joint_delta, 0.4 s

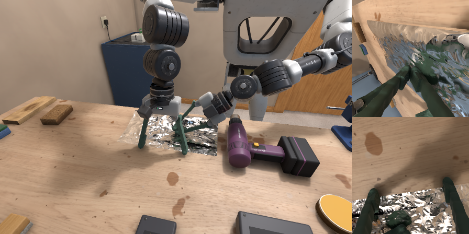R joints 122 30 -124 72 -56 9 -45, 691 -343 14, 14 0 -99, 1 -100 0, 124. L joints 81 -14 -69 49 -35 -12 109, 604 -316 20, 21 -78 -58, 26 62 -74, 0. Torso joints 475. Camera 1065 -214 391, -81 -19 -56, -22 98 -1

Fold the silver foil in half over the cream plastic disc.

R498499500498501500499500 L520478506433496537482500
